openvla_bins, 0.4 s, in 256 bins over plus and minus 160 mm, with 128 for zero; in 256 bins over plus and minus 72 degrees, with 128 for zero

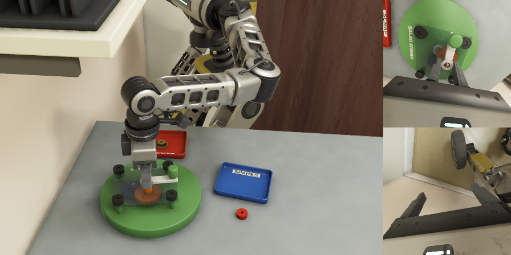R -93 -11 1873, 0 82 58, 45 51 -73, 110. L -99 110 877, -1 81 58, 12 58 -81, 28. Base. Camera 1532, 0 -82 -58

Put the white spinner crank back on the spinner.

128 128 128 128 128 128 255 128 130 129 128 128 128 0 128 128 128
